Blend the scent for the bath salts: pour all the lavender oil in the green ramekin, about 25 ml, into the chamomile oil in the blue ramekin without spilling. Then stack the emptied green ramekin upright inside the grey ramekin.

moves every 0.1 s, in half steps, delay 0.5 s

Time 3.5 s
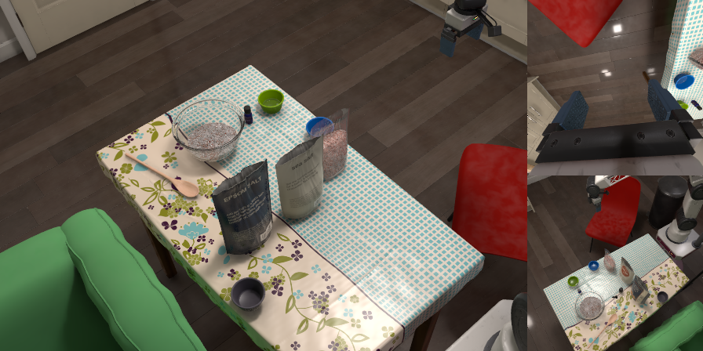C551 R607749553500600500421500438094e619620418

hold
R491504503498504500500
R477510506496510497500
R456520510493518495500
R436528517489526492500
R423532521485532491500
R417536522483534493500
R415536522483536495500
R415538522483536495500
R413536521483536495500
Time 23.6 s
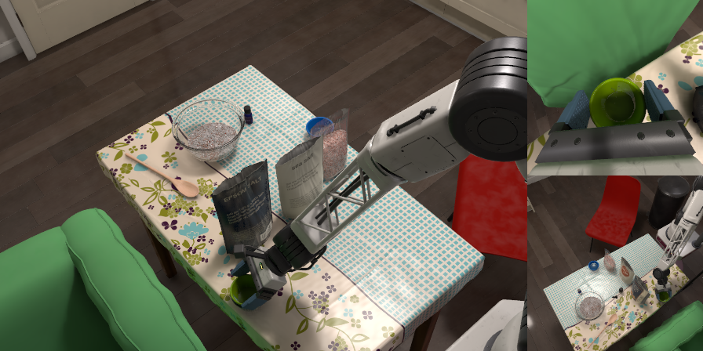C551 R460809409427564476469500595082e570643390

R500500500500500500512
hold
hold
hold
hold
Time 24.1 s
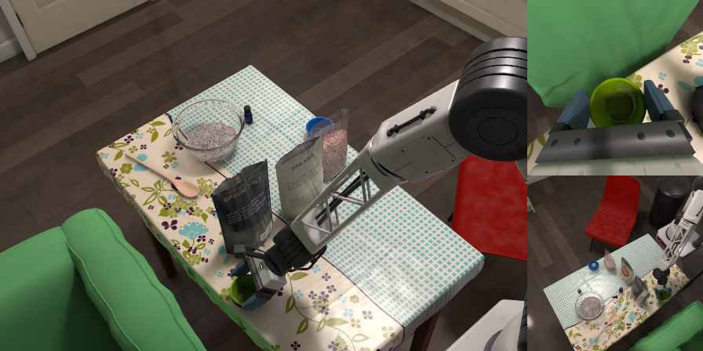C551 R460809409427564476469500595082e570643390

hold
R500498500
R502482500
R504462501
R510434504
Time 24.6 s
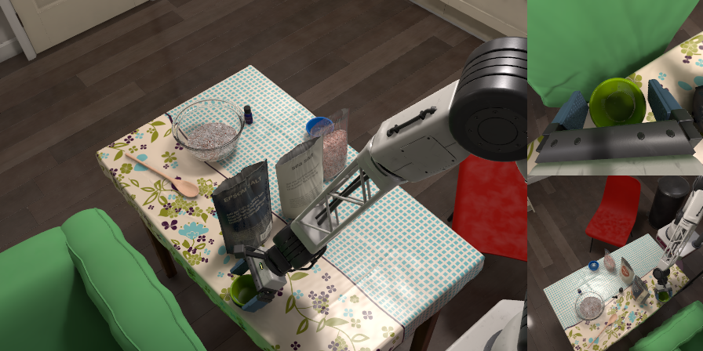C551 R460809409427564476469500595094e570643390

R519412505
R529402509
R535406510
R531424509
R523448508
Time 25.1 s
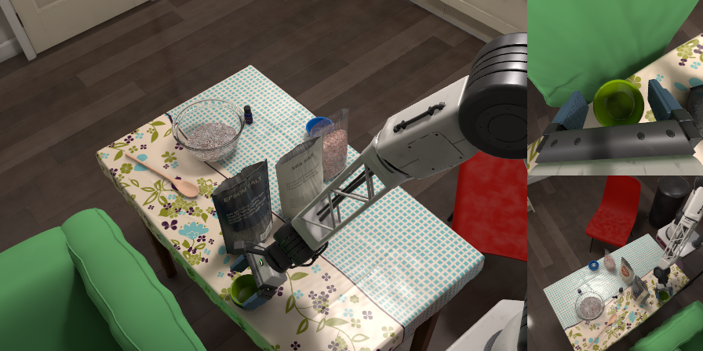C551 R460804409427564476469500595094e572640389

R513474504
R506490503
hold
hold
hold
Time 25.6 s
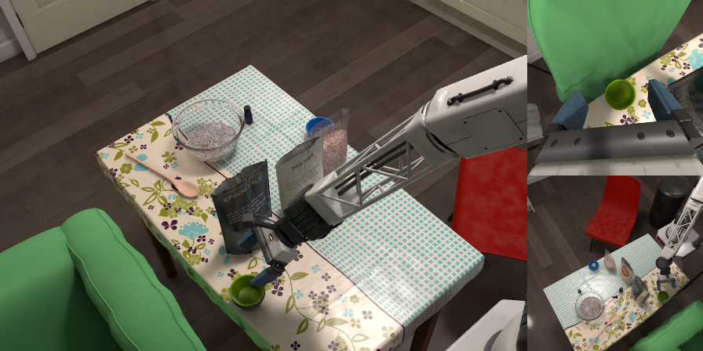C551 R468781412427564476469500595094e591627382

hold
hold
hold
hold
hold
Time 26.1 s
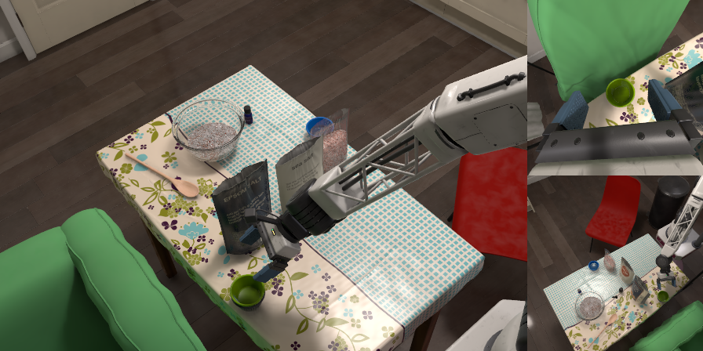C551 R469779412427564476469500595094e594626381

hold
hold
hold
hold
hold
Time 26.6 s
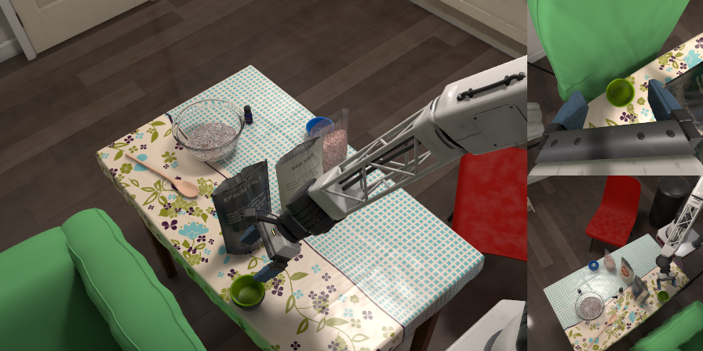C551 R469779412427564476469500595094e594626381

hold
hold
hold
hold
hold
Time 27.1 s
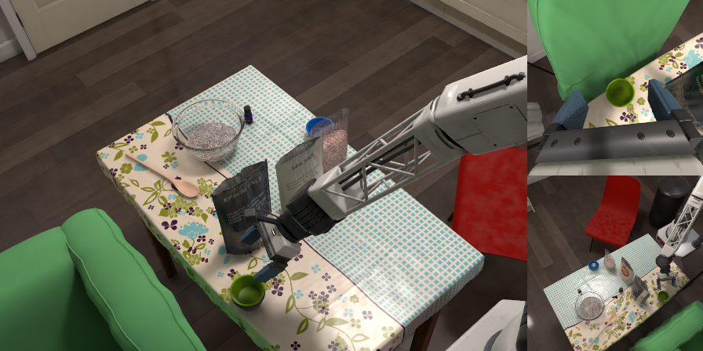C551 R469779412427564476469500595094e594626381

hold
hold
hold
hold
hold
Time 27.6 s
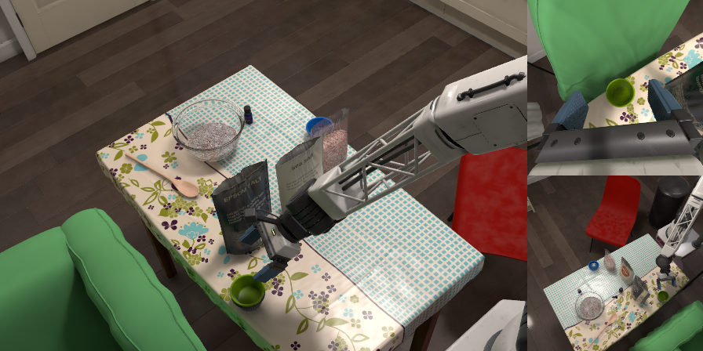C551 R469779412427564476469500595094e594626381

done
